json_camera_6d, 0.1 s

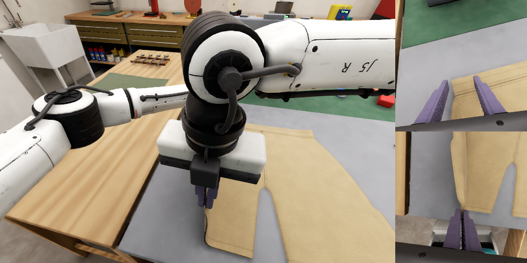R 16 128 319, 0 73 68, 97 17 -17, 4. L 89 -64 694, 23 15 96, 94 24 -26, 54. Base. Head 6 43. Camera 1321, 0 -73 -68
{"right": {"position": [0.016, 0.128, 0.319], "rotation": [0.238, -0.661, 0.712, 0.971, 0.166, -0.171], "gripper": 0.004}, "left": {"position": [0.089, -0.064, 0.694], "rotation": [0.271, -0.959, 0.089, 0.935, 0.240, -0.261], "gripper": 0.054}, "base": [0.000, 0.000, 0.000], "head": [0.098, 0.750]}

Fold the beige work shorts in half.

{"right": {"position": [0.016, 0.128, 0.319], "rotation": [0.238, -0.661, 0.712, 0.971, 0.167, -0.170], "gripper": 0.000}, "left": {"position": [0.088, -0.056, 0.711], "rotation": [0.252, -0.964, 0.085, 0.944, 0.225, -0.241], "gripper": 0.054}, "base": [0.000, 0.000, 0.000], "head": [0.100, 0.750]}
